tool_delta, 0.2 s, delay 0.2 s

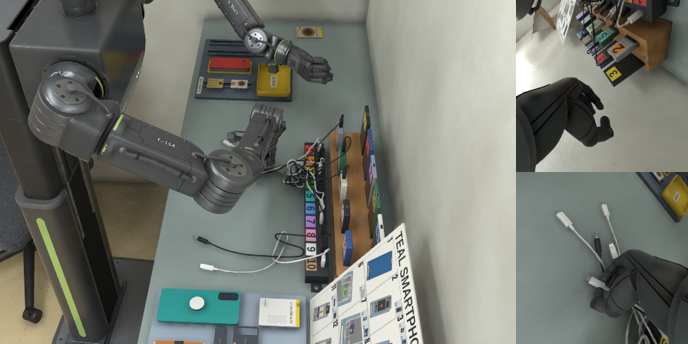R 1 1103 1084, -3 91 -40, -3 40 91, 5, tips 15 27 91, 15 52 92, 6 37 62, -8 34 55, -17 33 50. L 192 918 1272, 98 14 12, -12 0 99, 6, tips 14 -26 90, 15 -53 92, 5 -37 62, -9 -34 55, -18 -32 50. Base. Camera 1109, 0 71 71, 100 0 0

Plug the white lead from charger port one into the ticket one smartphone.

R500501503501500500496t500503500i501494500m500500500r500500500l500500500 L500500500500500500501t500500500i500500499m500500500r500500499l501500499 B500500500
